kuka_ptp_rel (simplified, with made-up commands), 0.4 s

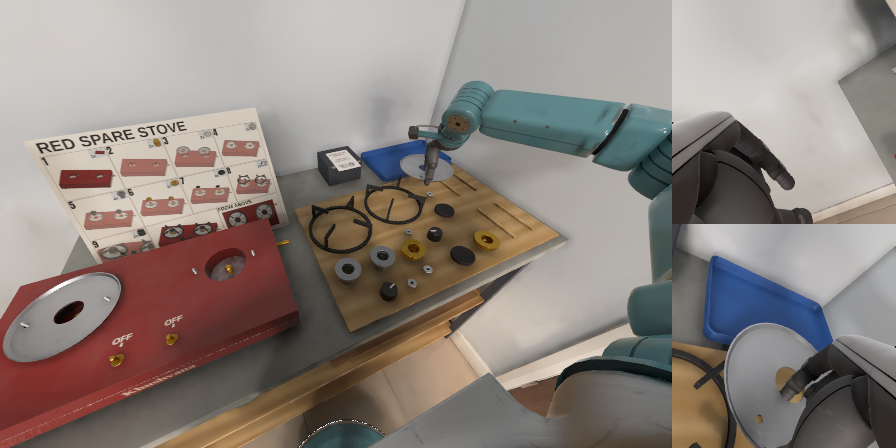R joints 117 69 -107 95 64 -72 68, 571 -468 926, -5 3 -100, 79 -61 -6, 31, tips 15 15 124, 16 79 125, 7 44 64. L joints 133 80 -110 94 76 -69 34, 543 513 1007, 0 0 -100, -95 -31 0, 10, tips 15 -29 124, 16 -65 125, 6 -43 74. Torso joints 219. Base. Head -23 46. Camera 180 -31 1274, 64 -27 -72, -39 -92 0

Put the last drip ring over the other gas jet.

R: PTP_REL {A1 3.29, A2 -1.24, A3 1.45, A4 9.64, A5 7.43, A6 4.39, A7 -16.13}
R: GRIP(16.4)
L: PTP_REL {A1 -0.02, A2 -0.05, A3 -0.02, A4 -0.07, A5 0.02, A6 0.03, A7 -0.02}
L: GRIP(10.8)
